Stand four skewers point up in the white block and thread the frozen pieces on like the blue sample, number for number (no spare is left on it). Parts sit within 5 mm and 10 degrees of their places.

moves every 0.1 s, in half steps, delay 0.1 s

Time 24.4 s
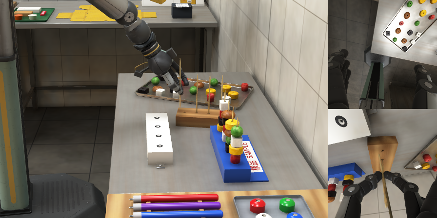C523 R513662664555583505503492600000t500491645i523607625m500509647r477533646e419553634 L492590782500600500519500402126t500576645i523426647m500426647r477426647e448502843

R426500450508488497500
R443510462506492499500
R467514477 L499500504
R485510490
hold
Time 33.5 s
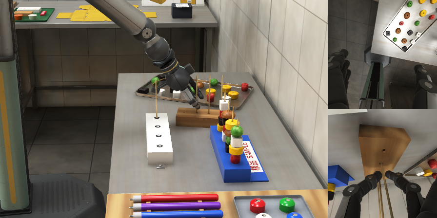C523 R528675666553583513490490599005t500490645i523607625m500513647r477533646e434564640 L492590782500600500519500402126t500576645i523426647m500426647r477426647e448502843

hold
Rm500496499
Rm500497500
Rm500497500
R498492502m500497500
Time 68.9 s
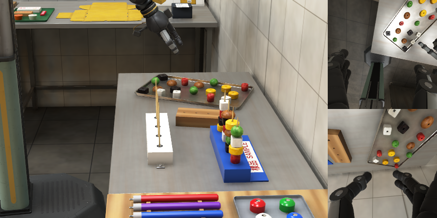C523 R513642716554584506493498600042t500469645i523604628m500529647r477533646e445564645 L492590782500600500519500402126t500576645i523426647m500426647r477426647e448502843

R520552590498500500500
R515560585
R513564584498500500500e551550574
R513566583e544546577
R513566581e536544576
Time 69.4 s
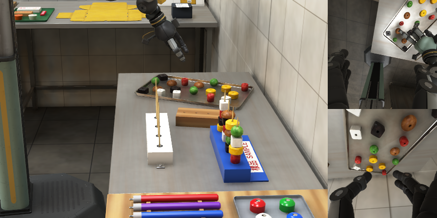C523 R519659742553585504493500600042t500469645i523604628m500529647r477533646e465581670 L492590782500600500519500402126t500576645i523426647m500426647r477426647e448502842

R510564574498498498500
R508556558
R505546539
R500524518
R497504506500500500500
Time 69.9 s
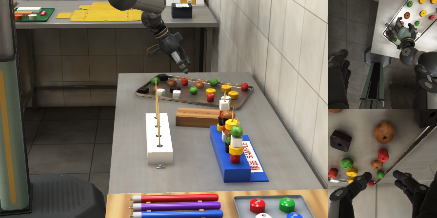C523 R522674757554584503492501600042t500469645i523604628m500529647r477533646e469588682 L492590782500600500519500402126t500576645i523426647m500426647r477426647e448502842

hold
hold
R500524500i500502498
R500548500
R498554500
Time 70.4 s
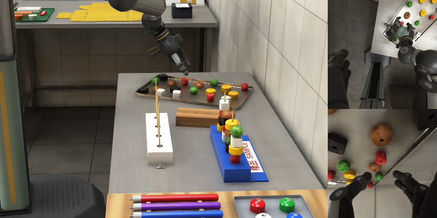C523 R522676758554584503493501600042t500469645i523604628m500529647r477533646e469590683 L492590782500600500519500402126t500576645i523426647m500426647r477426647e448502842

R500538502
R496522501
hold
hold
R498498500
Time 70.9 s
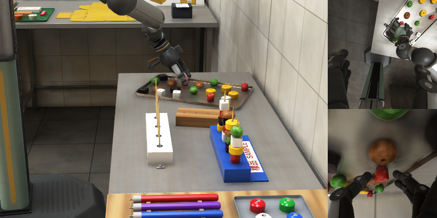C523 R522686758554584503493501600042t500469645i523606626m500529647r477533646e468592684 L492590782500600500519500402126t500576645i523426647m500426647r477426647e448502842

Rt500506500m500496500
hold
hold
Rt500506500m500496500
Rt500505500m500496500
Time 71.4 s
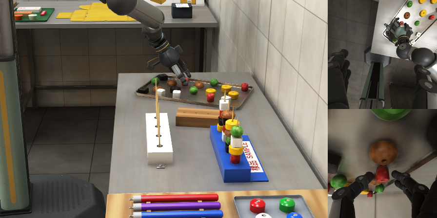C523 R522686758554584503492501600034t500474645i523606626m500525647r477533646e468592684 L492590782500600500519500402126t500576645i523426647m500426647r477426647e448502842

Rm500496500
Rm500496500
hold
hold
Rm500497500
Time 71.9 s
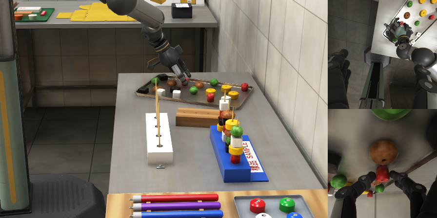C523 R522686758554584503492501600025t500478645i523606626m500521647r477533646e468592684 L492590782500600500519500402126t500576645i523426647m500426647r477426647e448502842

Rt500502500m500496500
Rt500503500m500496500
Rm500496499
R498498502t500504500
Rt500504499
Rm500498499
R498500502t500504498
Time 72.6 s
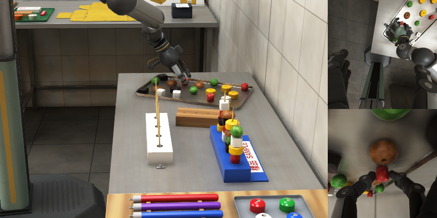C523 R522686758554584503492501600023t500479645i523606626m500520647r477533646e468592684 L492590782500600500519500402126t500576645i523426647m500426647r477426647e448502842

hold
hold
hold
R496476501e506488499
R495452495
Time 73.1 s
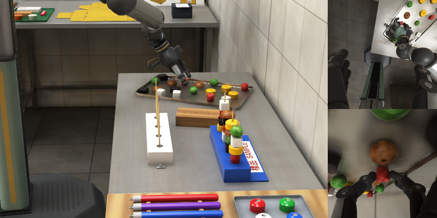C523 R522686758554584503492501600023t500480644i523606626m500521647r477533646e468592684 L492590782500600500519500402126t500576645i523426647m500426647r477426647e448502842

R493434475
R486432452
R479438429
R474450412
R473458401
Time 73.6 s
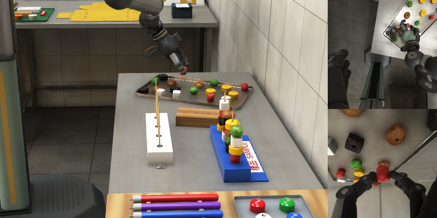C523 R519671748554584504492501600023t500480644i523606626m500521647r477533646e465585673 L492590782500600500519500402126t500576645i523426647m500426647r477426647e448502842

R473464403
R473464403e442448423
R473464403500502500500e435446429
R473464401e427446431
R473464403e422446439
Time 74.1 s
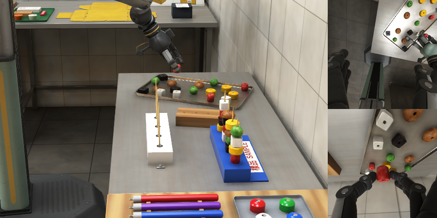C523 R512660718554584503493501600023t500480644i523606626m500521647r477533646e445569646 L492590782500600500519500402126t500576645i523426647m500426647r477426647e448502843

R471462401
R471464399
R473464401
R473464401
R471464403
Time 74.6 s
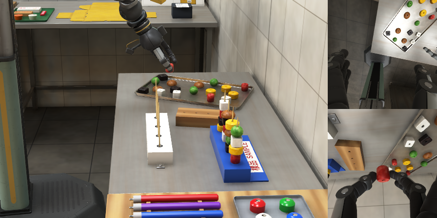C523 R506651693554584503493500600023t500480644i523606626m500521647r477533646e426556635 L492590782500600500519500402126t500576645i523426647m500426647r477426647e448502843

R471464401498502500500
R473464403
R473464401e426458498
R474470410e437468502
R478478422e449476501
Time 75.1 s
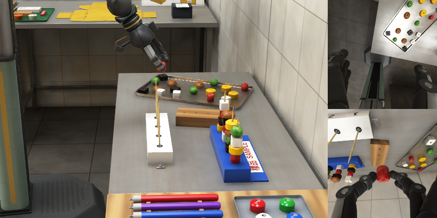C523 R499642666553585502494501600023t500480644i523606626m500521647r477533646e403542632 L492590782500600500519500402126t500576645i523426647m500426647r477426647e448502843

R483492445e473484502
R488506466e492494501
R494508485e498504500
hold
hold
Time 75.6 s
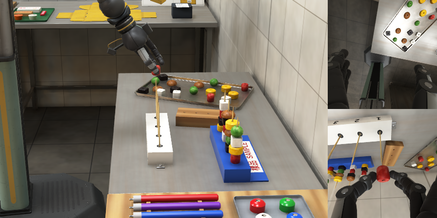C523 R495640653553584502494501600023t500480644i523606626m500521647r477533646e395538632 L492590782500600500519500402126t500576645i523426647m500426647r477426647e448502843

hold
hold
hold
R498504500504500499500
R498510498508500499500
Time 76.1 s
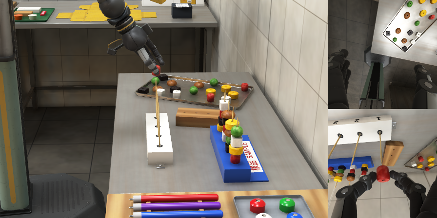C523 R495641653554584503494500600023t500480644i523606626m500521647r477533646e395538632 L492590782500600500519500402126t500576645i523426647m500426647r477426647e448502843

R496512497
R498510502
R498510502
R498510502
R498512502
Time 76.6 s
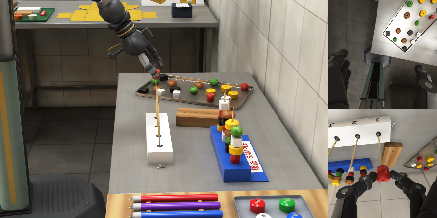C523 R495644652554584505494497600023t500480644i523606626m500521647r477533646e397539632 L492590782500600500519500402126t500576645i523426647m500426647r477426647e448502843

R500518500
R502530498
R502544498
R500550500
R498548502
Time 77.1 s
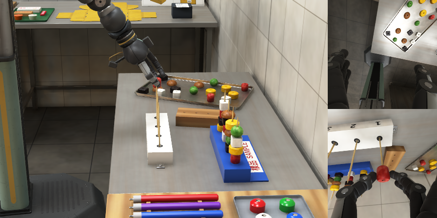C523 R496652652554584505494497600023t500480644i523606626m500521647r477533646e401542632 L492590782500600500519500402126t500576645i523426647m500426647r477426647e448502843

R498548502
R496548501
R497550504
R498550502
R498548502
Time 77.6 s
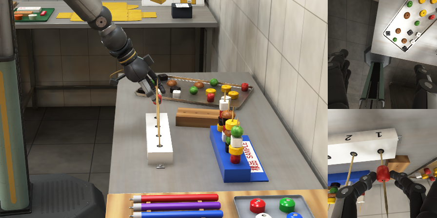C523 R496667652554584505494497600023t500480644i523606626m500521647r477533646e411549632 L492590782500600500519500402126t500576645i523426647m500426647r477426647e448502843

R498546502
R498530502
R498514502
R498504502
hold
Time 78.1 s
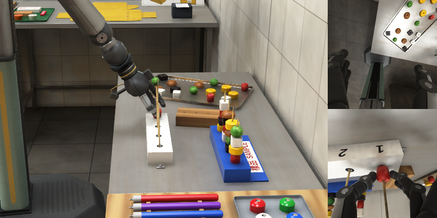C523 R496676652554584505494497600023t500480644i523606626m500521647r477533646e416553633 L492590782500600500519500402126t500576645i523426647m500426647r477426647e448502843

hold
hold
hold
hold
hold
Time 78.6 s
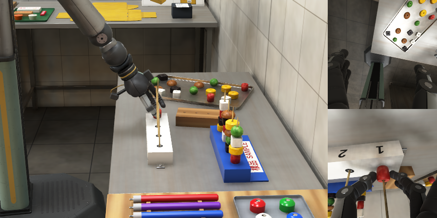C523 R496677652554584505494497600023t500480644i523606626m500521647r477533646e416553633 L492590782500600500519500402126t500576645i523426647m500426647r477426647e448502843

hold
R500496502502500500500t500494500m500504500
Rm500503499
Rt500495499
Rt500493500m500504500
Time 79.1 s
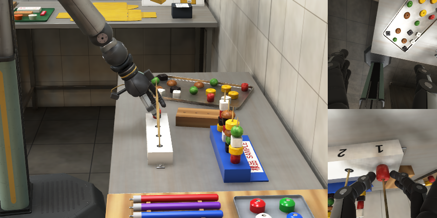C523 R496676652553584506494496600029t500476644i523606626m500523647r477533646e416553633 L492590782500600500519500402126t500576645i523426647m500426647r477426647e448502843

Rt500493500m500505500
Rt500494501m500505501
Rm500504500
hold
hold
R484478502
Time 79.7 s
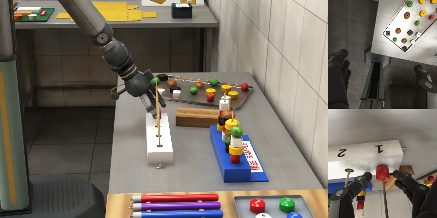C523 R496676652553584506494496600042t500470645i523606626m500529647r477533646e416553633 L492590782500600500519500402126t500576645i523426647m500426647r477426647e448502843

R469460506
R458456529498496498500
R454462556500490500500
R460476573500478500500e476490497
R467488582500468500500
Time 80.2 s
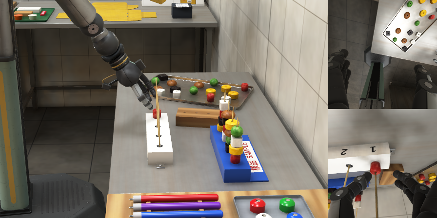C523 R488668658553584508491497600042t500469645i523606626m500529647r477533646e408546632 L492590782500600500519500402126t500576645i523426647m500426647r477426647e448502843

R475494581502464500500
R482500574502464502500
R492498570502464502500
R499496568502464500500
R505498565502464500500
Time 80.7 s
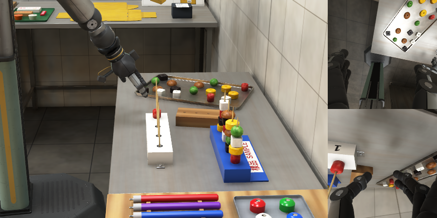C523 R483667680546585527457495590043t500469645i523606626m500529647r477533646e410548632 L492590782500600500519500402126t500576645i523426647m500426647r477426647e448502843

R512498562500464500500
R518498559500464500500
R526498560500464502500
R532498561502464502500
R536498561502466500500
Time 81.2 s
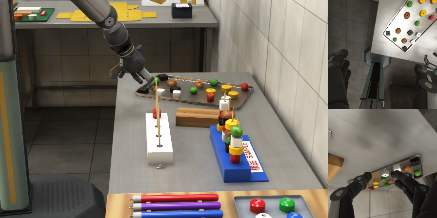C523 R488667697534585541429494571043t500469645i523606626m500529647r477533646e420555634 L492590782500600500519500402126t500576645i523426647m500426647r477426647e448502843

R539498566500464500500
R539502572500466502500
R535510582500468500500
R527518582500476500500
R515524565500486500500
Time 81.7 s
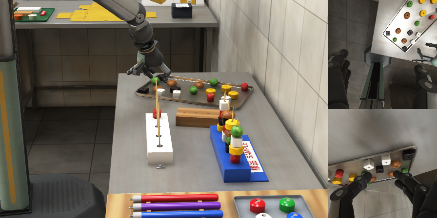C523 R497669715520584550412493547043t500469645i523606626m500529647r477533646e435563640 L492590782500600500519500402126t500576645i523426647m500426647r477426647e448502843

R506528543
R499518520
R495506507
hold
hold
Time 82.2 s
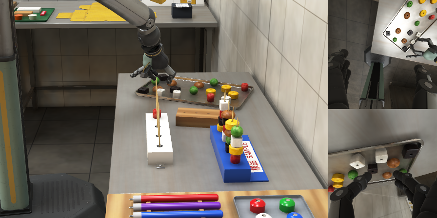C523 R499674725517584551409493542043t500469645i523606626m500529647r477533646e442569645 L492590782500600500519500402126t500576645i523426647m500426647r477426647e448501843

hold
R504490503500506500500
R505484505500512502500
R503488505498522502500
R497494506497530504500
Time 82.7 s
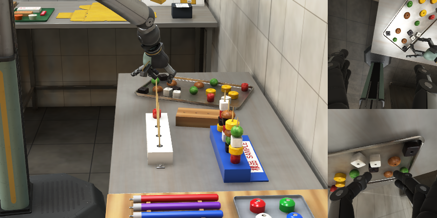C523 R500673725519584550411492546043t500469645i523606626m500529647r477533646e442569645 L492590782500600500519500402126t500576645i523426647m500426647r477426647e448502843

R495496503497536504500
R497496504497538504500
R497496504495538503500
R497496506495536503500
R495498505497534504500
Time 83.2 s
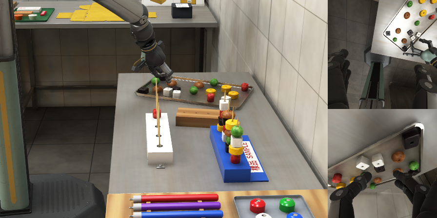C523 R500672725531587539431491572043t500469645i523606626m500529647r477533646e441569644 L492590782500600500519500402126t500576645i523426647m500426647r477426647e448502843

R495498505497534504500
R497496504497532504500
R499496504497530504500e519504511
R497498504497530504500
R497496504498532502500
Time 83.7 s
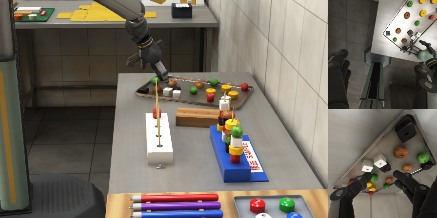C523 R500672726538589525459492591043t500469645i523606626m500529647r477533646e444571647 L492590782500600500519500402126t500576645i523426647m500426647r477426647e448502843

R497496504495532503500
R497498504495530503500
R499498506497530504500
R497498506497532504500
R499498504497532504500
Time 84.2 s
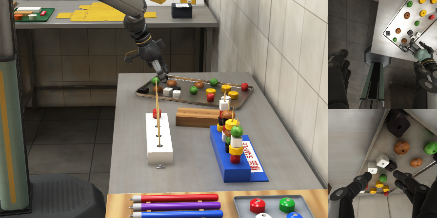C523 R501671726541591511488493599043t500469645i523606626m500529647r477533646e450575652 L492590782500600500519500402126t500576645i523426647m500426647r477426647e448502843

R499498504495532503500
R499496504495534503500
R499496504495538503500e544514544
R499498504497538504500
R499498506497538506500
